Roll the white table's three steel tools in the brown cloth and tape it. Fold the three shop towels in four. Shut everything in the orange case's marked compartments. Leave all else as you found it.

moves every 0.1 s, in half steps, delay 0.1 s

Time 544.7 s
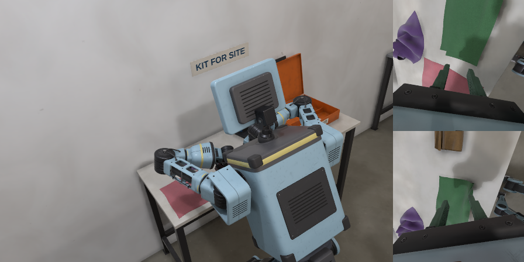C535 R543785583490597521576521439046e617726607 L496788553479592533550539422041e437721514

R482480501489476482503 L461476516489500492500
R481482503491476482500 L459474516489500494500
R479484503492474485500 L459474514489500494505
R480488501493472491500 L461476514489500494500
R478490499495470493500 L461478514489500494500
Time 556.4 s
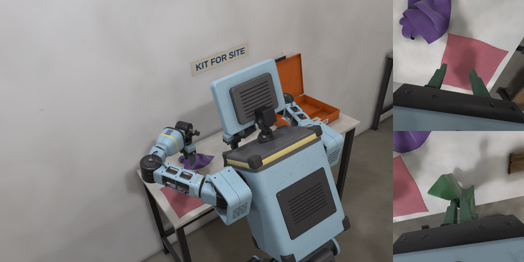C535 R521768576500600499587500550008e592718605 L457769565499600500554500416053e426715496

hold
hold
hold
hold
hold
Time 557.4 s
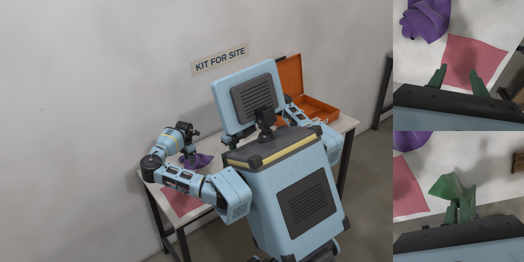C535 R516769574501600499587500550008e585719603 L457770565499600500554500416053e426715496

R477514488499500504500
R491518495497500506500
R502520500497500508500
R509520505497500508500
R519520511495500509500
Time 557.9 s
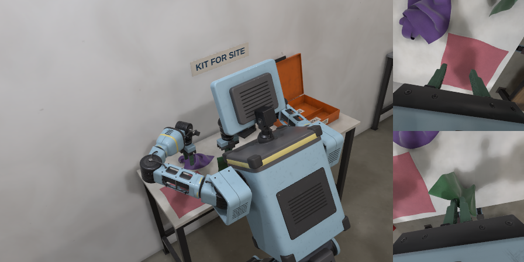C535 R512773572497600498587503550008e585722603 L457770565499600500554500416053e426715496

R526520514495500509500
R532518517494500511500 L500500500
R535516520492500511500
R537518520492500513500
R539522520492498513500
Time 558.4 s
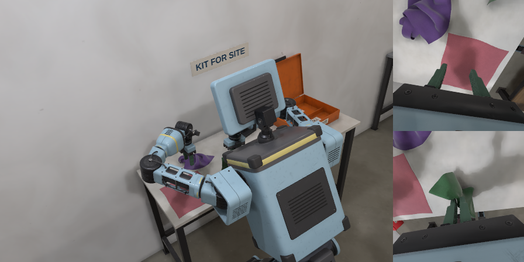C535 R519778576488599493586514549008e598727607 L457770565499600500554500416053e426715495

R539524522492500513500e575520501
R539524522492500513500
R539526522494500513500
R537532520494500513500
R535530522494500513500
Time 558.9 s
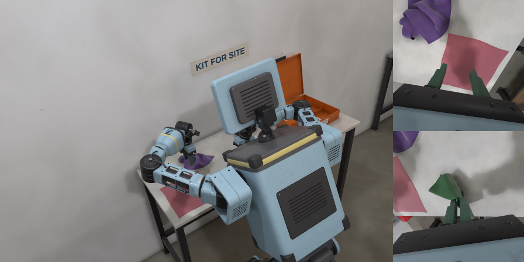C535 R530785582476596486583528548008e618734607 L457770565499600500554500416053e426714495

R535530520492500513500
R533530519492500511500
R530530517494500511500
R528530516494500511500
R526526514495500509500
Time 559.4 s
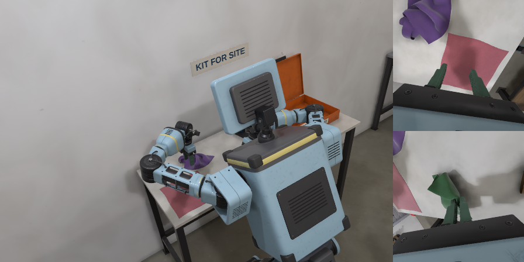C535 R539793587465591480579540546008e635740603 L457770565499600500554500416053e426714495

R524524514495500507500
R520522513497502508500
R517518511497502506500
R515514506497500504500
R511508506
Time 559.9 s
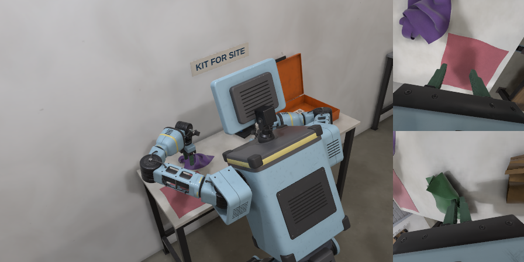C535 R545800591458588476576548543008e645743599 L457769565499600500554500416053e426714495

R506506503500500502500
hold
hold
hold
R492482497503500496500
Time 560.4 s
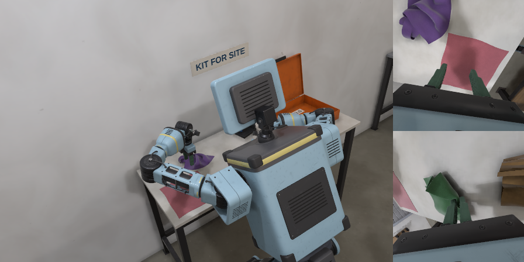C535 R547801591457587475575549543008e646744598 L457770565499600500554500416053e426714495

R485466492505500491500e475480516
R479456489508498487500e460472522
R477450490509498483500
R473440492509500481500
R471434493511500479500
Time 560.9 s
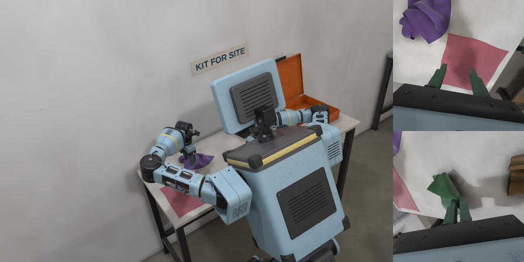C535 R543792589465592480579540546008e639738602 L457769565499600500554500416053e426714495

R470424497514500476500
R471420502514500474500
R476418512514500476500
R485420522512500476500e439432505
R495426532512500477500
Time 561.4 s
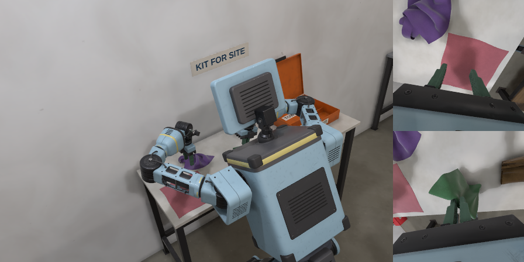C535 R535772589485599492585517549008e619726607 L457770565499600500554500416053e426714495

R502432539511498481500
R511444546506500487500
R518454551503500492500
R525466550
R526476544
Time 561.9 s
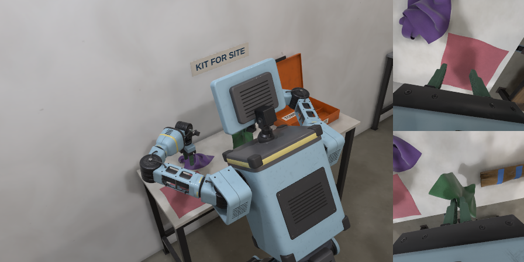C535 R536755600500600499587501550008e612714607 L457770565499600500554500416053e426714495

R518484531502500500500
R509490520
R505496509
hold
hold
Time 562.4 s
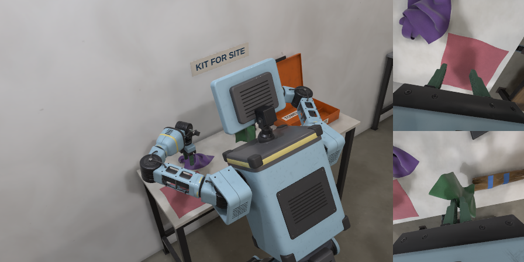C535 R541751608500600500587500550008e616712606 L457770565499600500554500416053e426714495

hold
hold
hold
B500498500
B500495500
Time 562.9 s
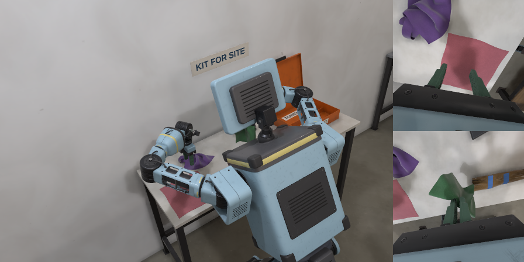C535 R541751608500600500587500550008e616712606 L457770565499600500554500416053e427714496

B500492500
B500490500
B501487500
B501484500
B501481500
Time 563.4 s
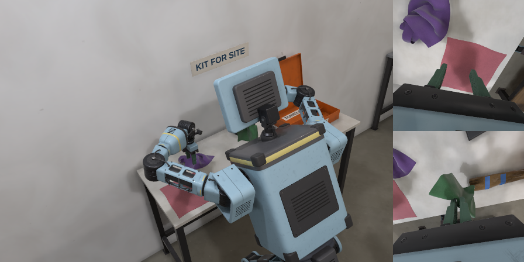C535 R545751610500600500587500550008e621712610 L462770567499600500554500416053e432714499

B501478500
B501475500
B500473500
B501471500
B501469500
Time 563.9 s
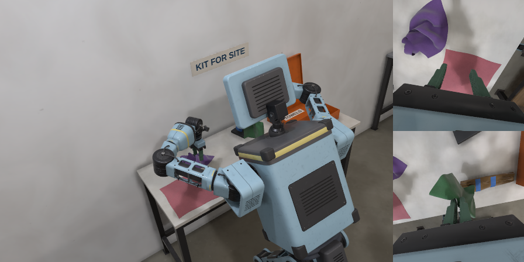C535 R555751616500600500587500550008e630712615 L471770573499600500554500416053e441714504

R500500502 B501467500
B501466501
B501465501
B501463500
B501462500
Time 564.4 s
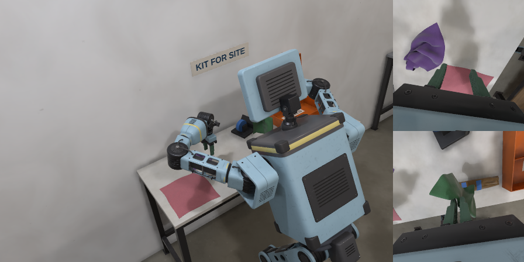C535 R572751627500600500587500550008e648712626 L488770583499600500554500416053e459714515

B502460500
B502460500
B501460500
B501460500
B501460500
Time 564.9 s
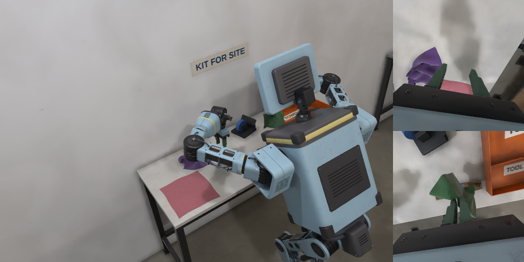C535 R588751637500600500587500550008e663712636 L505770594499600500554500416053e474714524

B501461500
B502462500
B502462500
B501463501
B501465501
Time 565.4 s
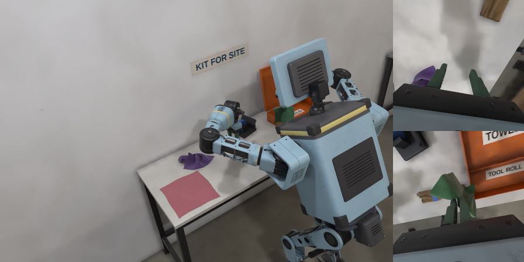C535 R608751649500600500587500550008e684712649 L524770606499600500554500416053e495714537

B501466500
B501468500
B501469500
B501472500
B501474500
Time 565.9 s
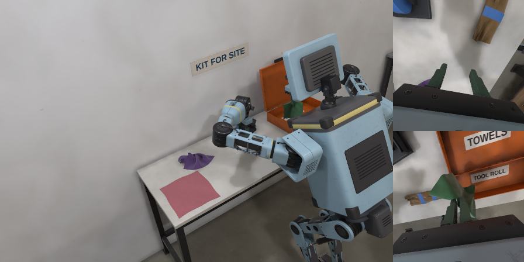C535 R623751658500600500587500550008e699712658 L540770615499600500554500416053e510714546

B501476500
B501479500
B500482500
B500485500
B500488500
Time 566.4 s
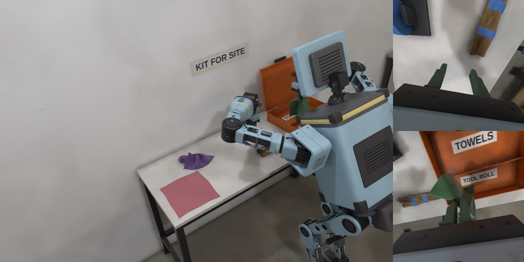C535 R632751664500600500587500550008e707712663 L549770621499600500554500416053e518714551

B501490500
B501493500
hold
hold
hold
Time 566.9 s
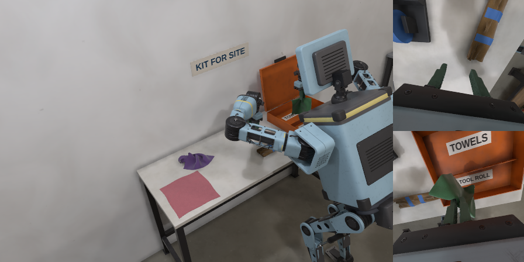C535 R636751667500600500587500550008e711712665 L553770623499600500554500416053e522714554

hold
hold
hold
hold
hold
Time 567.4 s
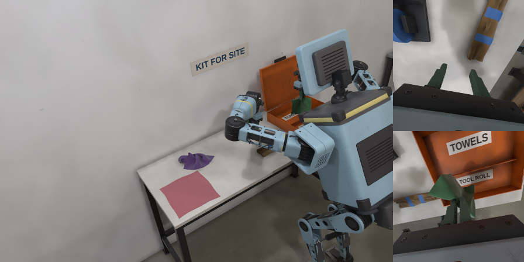C535 R636751666500600500587500550008e710712665 L552770623499600500554500416053e522714553

hold
hold
hold
hold
hold
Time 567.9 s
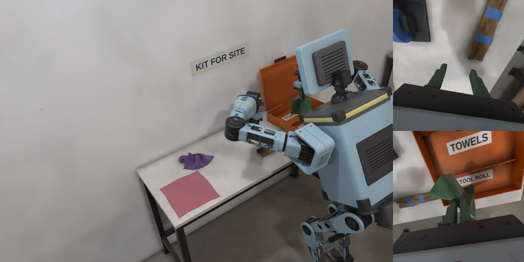C535 R636751666500600500587500550008e710712665 L552770623499600500554500416053e522714553

hold
hold
hold
hold
hold
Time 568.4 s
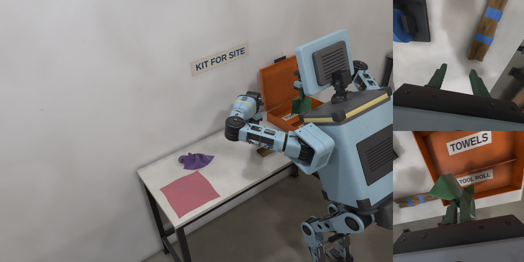C535 R636751666500600500587500550008e710712665 L552770623499600500554500416053e522714553

hold
hold
hold
hold
hold
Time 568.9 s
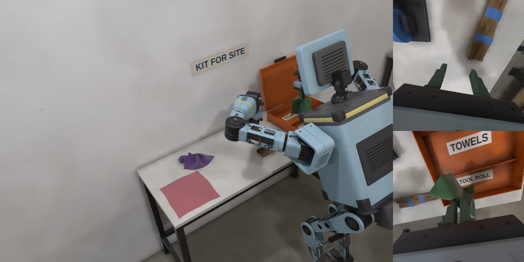C535 R636751666500600500587500550008e710712665 L552770623499600500554500416053e522714553

hold
hold
hold
hold
hold
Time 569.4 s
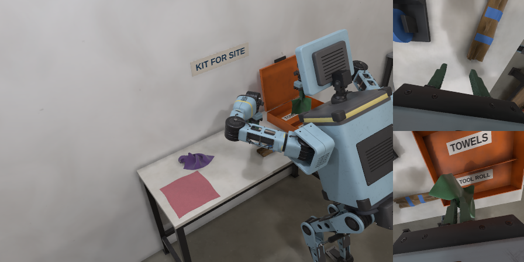C535 R636751666500600500587500550008e710712665 L552770623499600500554500416053e522714553

hold
R519502535500498500500
R537502573
R547504588500498502500
R548504586502496500500
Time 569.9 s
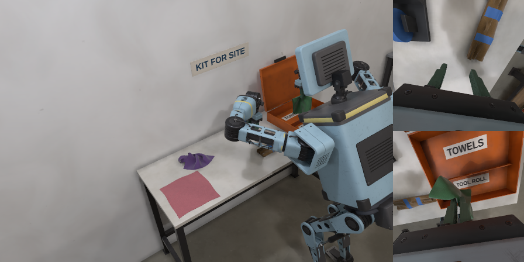C535 R641751676500600499586500551008e715714665 L552770623499600500554500416053e522714553

R546504582
R544506580500498500500
R543510577
R541512573
R542514569
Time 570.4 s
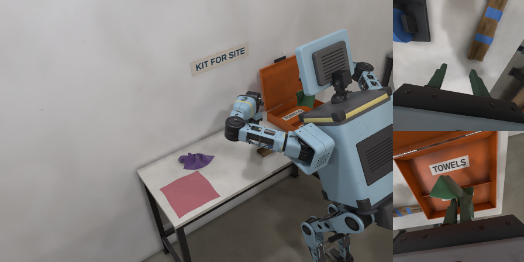C535 R651753696500600499585501553008e719716665 L552770623499600500554500416053e522714553

R540514567e504500499
R537518562e502502498
R534520554e502504498
R530526543
R525530534502500500500
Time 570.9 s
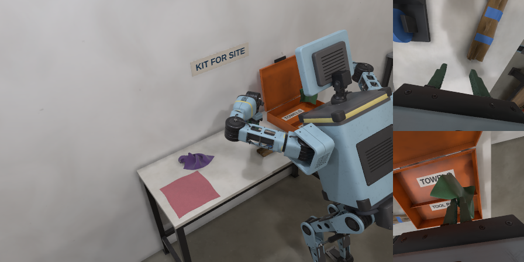C535 R662757713500600499585501553008e720717665 L552770623499600500554500416053e522714554

R521538523
R516538517502500498500
R509538509503500496500
R501536504503500496500
R496534497503500494500
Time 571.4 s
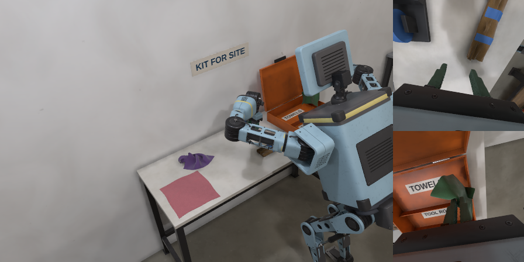C535 R667768720501600501585498553008e720722665 L552769623499600500554500416053e522714554

R493530495505500493500
R489526494505500493500
R485524490505500491500
R482522487506500489500
R478520486508498489500
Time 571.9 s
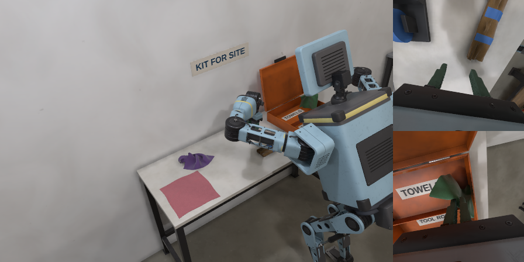C535 R665775718508600505585491552008e719724665 L552770623499600500554500416053e522714554

R476520486508500487500
R472522484508500487500
R469524481508500487500
R469526479508500487500
R469528479508500487500
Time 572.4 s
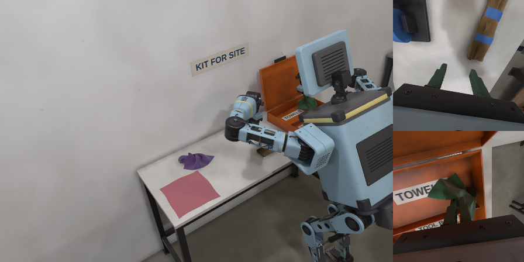C535 R658780714519597512583477552008e712725666 L552770623499600500554500416053e522714554

R469530481508500487500
R469530481506500487500
R470530481506500489500
R472532484508500489500
R474532484508500489500
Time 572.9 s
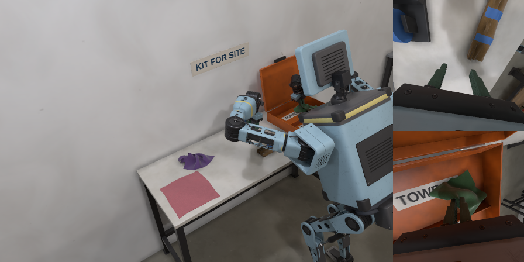C535 R649788708530593519579464549008e702728666 L552770623499600500554500416053e522714554

R476530484505498491500
R478526486505498491500
R481524489505500493500
R483520489503500492500
R487516492503500494500
